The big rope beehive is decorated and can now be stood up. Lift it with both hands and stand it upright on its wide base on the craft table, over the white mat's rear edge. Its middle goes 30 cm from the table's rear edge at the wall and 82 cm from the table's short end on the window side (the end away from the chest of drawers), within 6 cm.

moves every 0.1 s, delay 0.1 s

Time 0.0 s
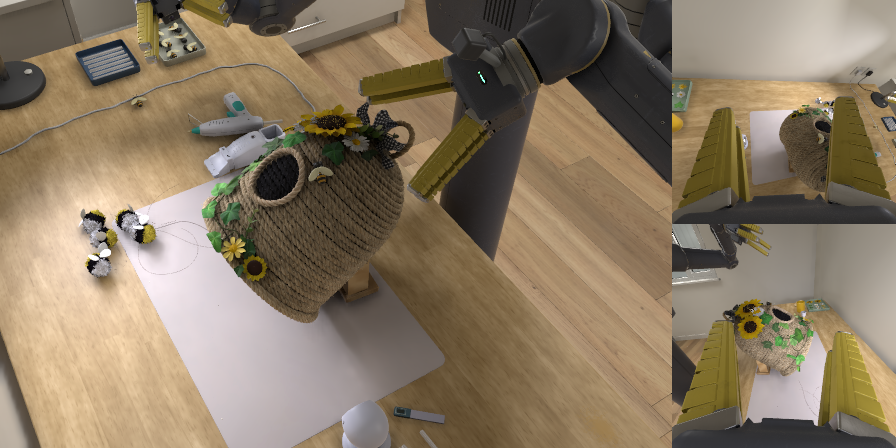C548 R441677511549507413414520453110e466723607 L517645410415550480461468586110e628652374

hold
Re498495508
Re495486520
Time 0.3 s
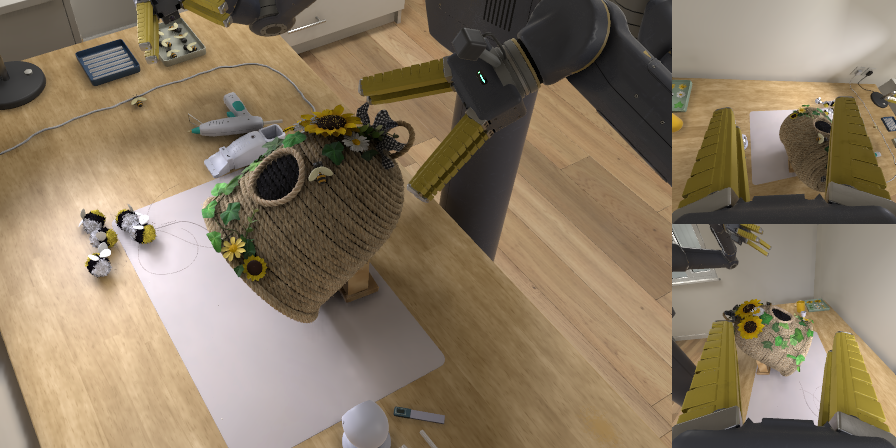C548 R441676511549507413414520453110e466723607 L517645410415550480461468586110e628652374

Re493480528
Re492476529
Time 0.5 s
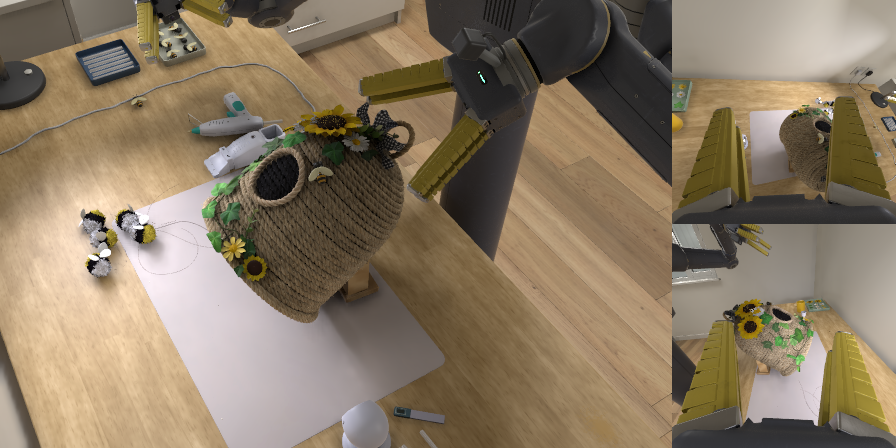C548 R441677511550507413414520453110e465721610 L517645410415550480461468586110e628652374

Re492475528
Re492474527
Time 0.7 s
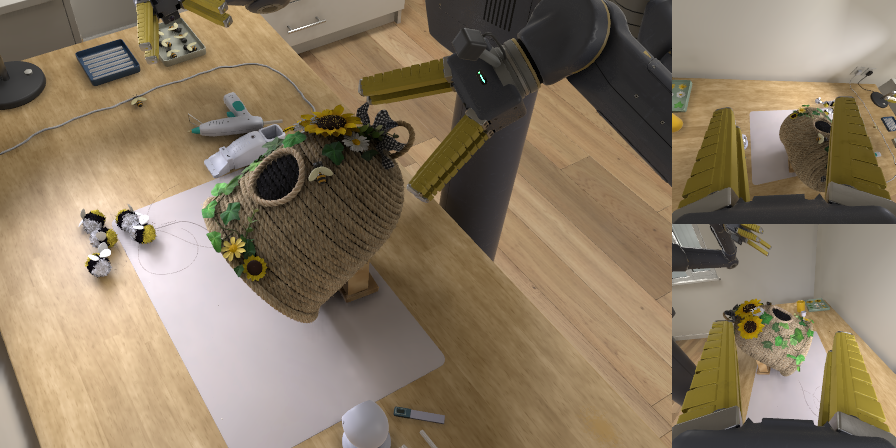C548 R441677511550507413414520453110e463716616 L517645410415550480461468586110e628652374

Re491472525
Re491471523
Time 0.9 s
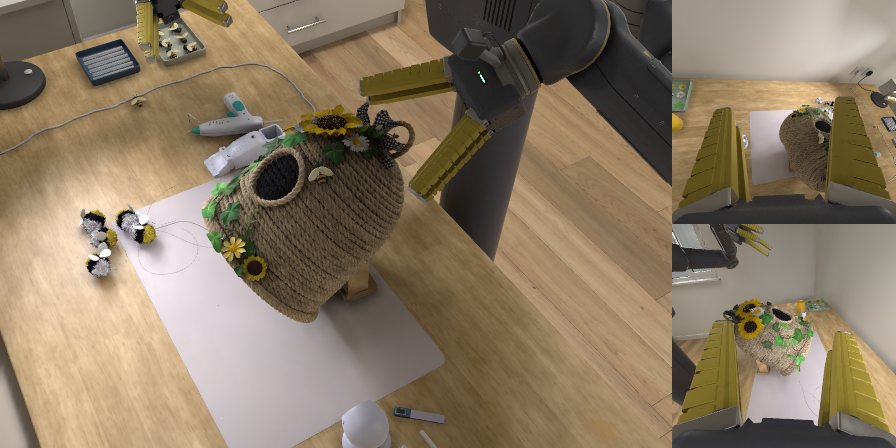C548 R441677511550507413414520453110e462710622 L517645410415550480461468586110e628652374

R501501500500501498500e496479519 L499501499501500501500
R503503501499503495500e506495512 L498504496504501504500
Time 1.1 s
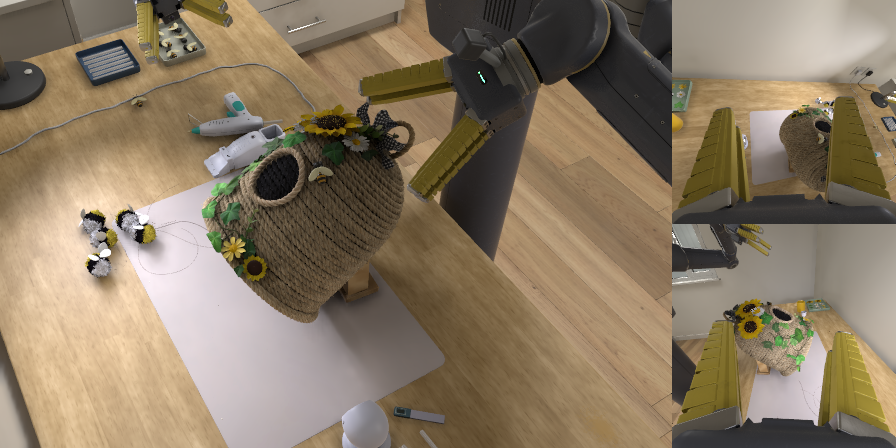C548 R441677511549507413414521453110e460704627 L517645410415550480461468586110e628652374

R508507501498505492500 L497510491508502507500
R514511500497507488500 L496518486510503509500
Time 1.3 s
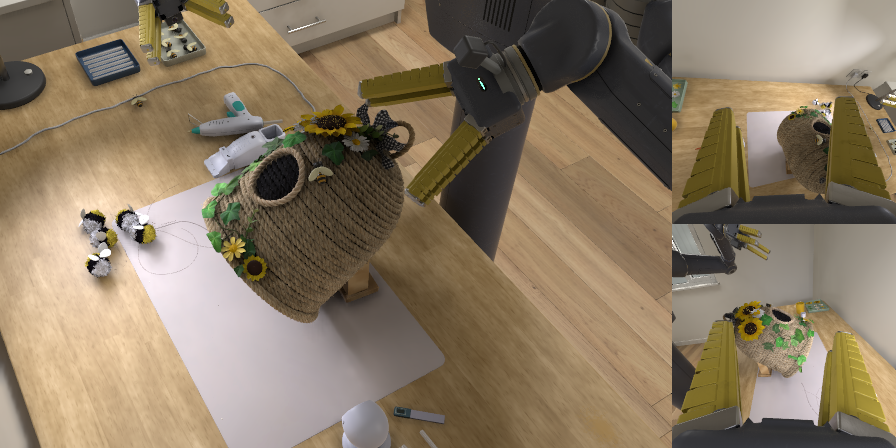C548 R442677511548505413414523454110e460702630 L516645409414548482462465586110e630654374

R519515501497508486500 L497527485511503511500e539529514
R522519501497508486500 L501536490512503511500e547519517
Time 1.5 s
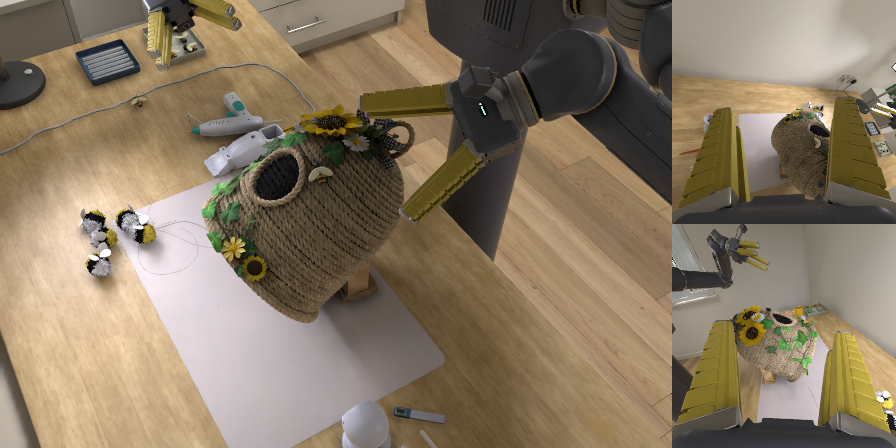C548 R446680511543498410414531459110e466707631 L515650406410543488468454583110e636660376

R524520501498508487500 L506542497512503511500e547514519
R523521500498508487500 L509542503511502511500
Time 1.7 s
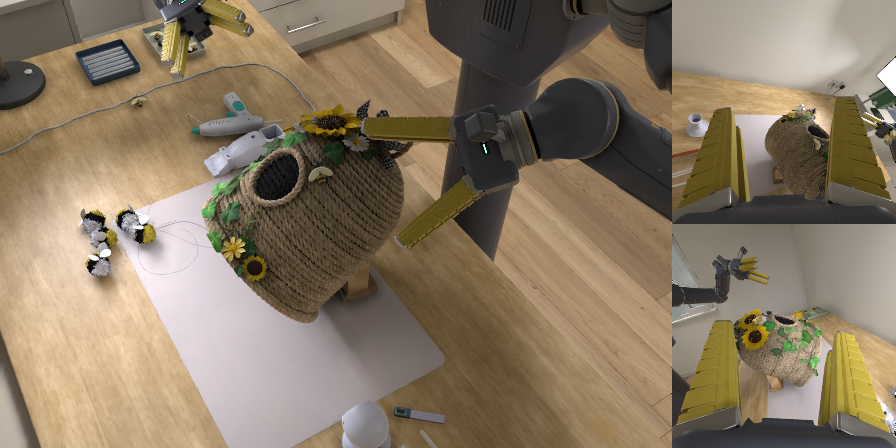C548 R450684512537492407415539463110e474712633 L516658404407536494473445579110e645665379

R522520500498507488500 L510540508510502510500
R522521499497507488500 L511539514511503510500e529518519
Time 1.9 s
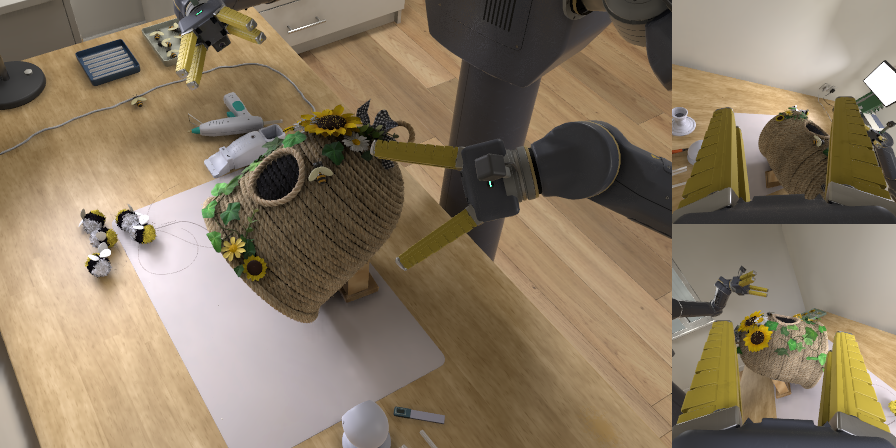C548 R455689512530488405417546468110e483717635 L518667405404529498479437575110e654668384

R523522498497507487500 L512539518511503510500e526517519
R524524497498508486500 L513539521511503510500e522522520
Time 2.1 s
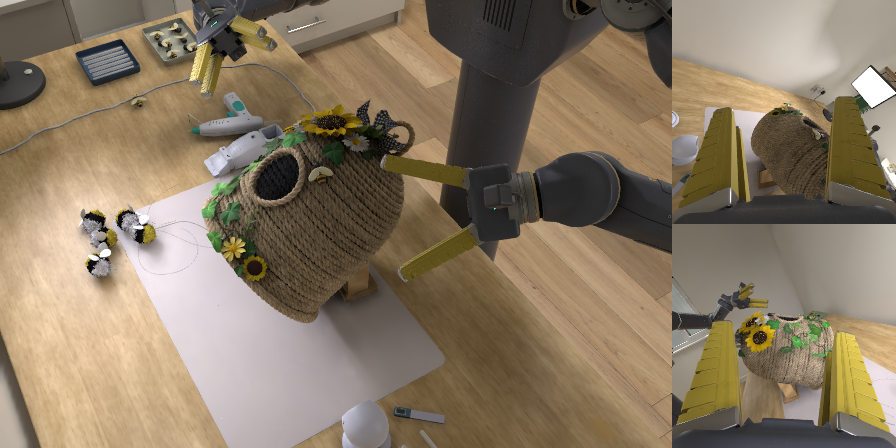C548 R460693511524483404420553471110e493722636 L520676408403522502485430570110e660672387

R524524496498508487500 L511537520512503511500e518531523
R524524496497508487500 L508538517512503511500e514541528
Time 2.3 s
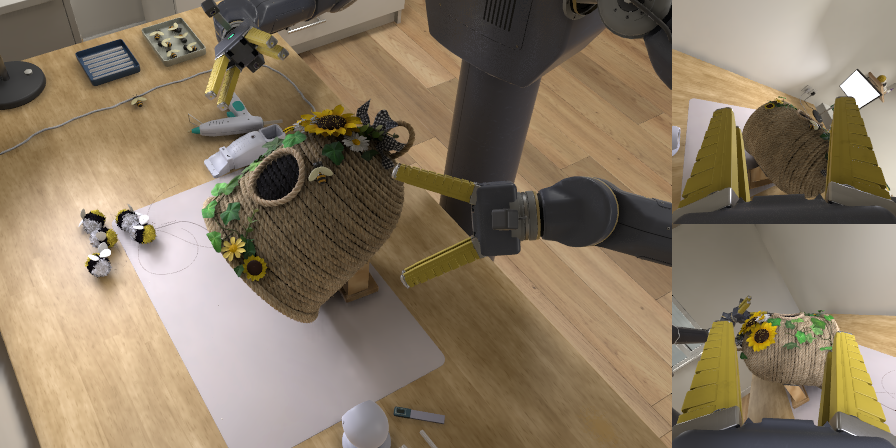C548 R464697511518481404423559474110e503726636 L522682411402517505490425565110e665676392

R525526495497508486500 L506542513512503511500
R525527494498508485500 L504545509512503511500
